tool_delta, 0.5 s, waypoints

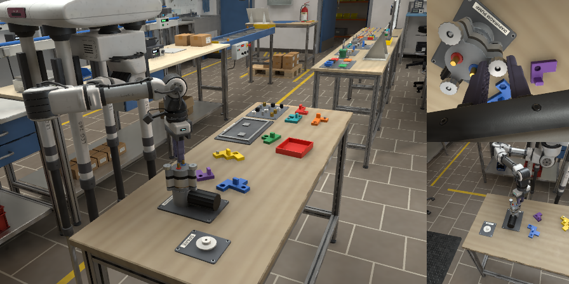R -126 481 1050, -1 100 0, -41 0 91, 25. Base. Camera 628, -1 39 92, 100 4 0

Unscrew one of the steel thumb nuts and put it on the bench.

R501499500500500359495 B500500500
